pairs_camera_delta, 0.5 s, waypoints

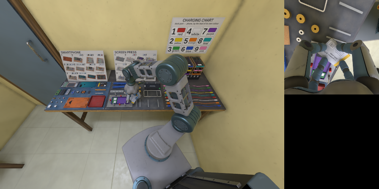R -76 19 788, 0 61 79, -43 71 -56, 57, tips 0 -30 158, 31 0 158, 0 46 158, -29 0 158. Base. Head -27 52. Camera 716, 0 -62 -79

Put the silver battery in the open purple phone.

position x=-79 y=-3 z=+8 rotation rx=-0.4 ry=+30.6 rz=+39.0 grip=-15 thumb thumb_x=+0 thumb_y=+11 thumb_z=-4 index index_x=-16 index_y=+0 index_z=-6 middle middle_x=+0 middle_y=-14 middle_z=-4 ring ring_x=+16 ring_y=+0 ring_z=-6 | base forward=+0 left=+0 turn_left=+0.0
